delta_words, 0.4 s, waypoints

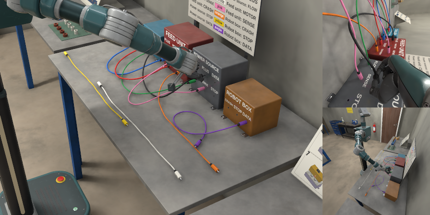R 147 881 1490, 65 68 34, -52 6 85, 5, tips 18 32 107, 19 59 108, 7 45 63, -10 42 56, -22 41 51. Base. Camera 989, 0 57 82, 100 0 0

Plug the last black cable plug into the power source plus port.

R right 9 away 4 tipaway 0 close 5t502524484i505477483m500500500r501499501l500500500 B500500500
